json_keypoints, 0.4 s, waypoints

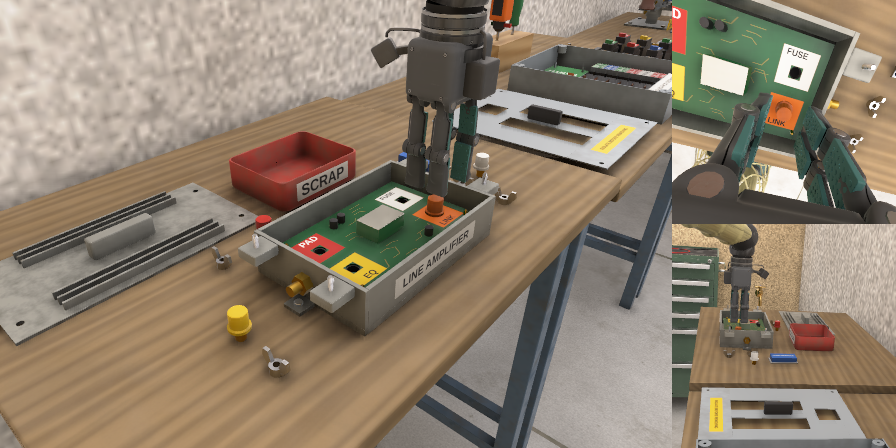R 645 -277 89, 0 0 -100, -21 -98 0, 36. Camera 466 253 352, 44 -73 -52, -86 -51 -1
{"arm": {"points": [644.6, -276.4, 209.3, 650.5, -249.0, 89.3, 638.7, -304.2, 89.4]}}

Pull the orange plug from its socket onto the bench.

{"arm": {"points": [644.7, -276.2, 175.5, 650.6, -248.5, 55.6, 638.9, -303.7, 55.5]}}
